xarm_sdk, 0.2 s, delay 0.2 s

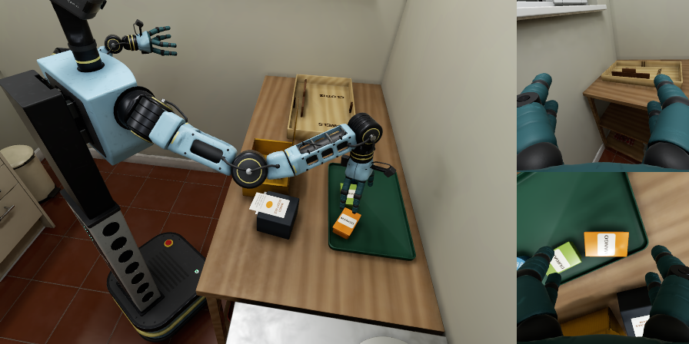R 430 -670 1009, 2 -14 -99, -99 -16 0, 110, tips 19 -63 131, 19 63 131, -19 63 131, -19 -63 131. L 485 290 1192, 90 -43 -7, -44 -88 -20, 112, tips 19 66 131, 19 -66 131, -19 -66 131, -19 66 131. Base. Camera -221 -877 1679, 53 49 -69, 68 -73 0
right.set_servo_cartesian([429.5, -669.9, 1009.0, -179.9, -8.2, -80.9])
right.set_gripper_position(837)
right.move_thumb(18.6, -63.2, 131.1)
right.move_index(18.6, 63.0, 131.0)
right.move_middle(-18.6, 62.8, 131.1)
right.move_ring(-18.6, -62.7, 131.1)
left.set_servo_cartesian([484.8, 289.7, 1192.3, -109.6, -77.7, -96.4])
left.set_gripper_position(850)
left.move_thumb(18.6, 66.1, 131.0)
left.move_index(18.6, -66.1, 131.0)
left.move_middle(-18.6, -66.1, 131.0)
left.move_ring(-18.6, 66.2, 131.0)
base.move(0.0, 0.0, 0.0)

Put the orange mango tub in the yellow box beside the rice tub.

right.set_servo_cartesian([425.1, -672.8, 970.1, -179.9, -8.2, -81.4])
right.set_gripper_position(838)
right.move_thumb(18.6, -63.4, 131.2)
right.move_index(18.6, 63.3, 130.9)
right.move_middle(-18.6, 63.2, 131.0)
right.move_ring(-18.6, -63.0, 131.0)
left.set_servo_cartesian([485.0, 289.6, 1192.3, -109.2, -77.7, -96.7])
base.move(0.0, 0.2, 0.0)
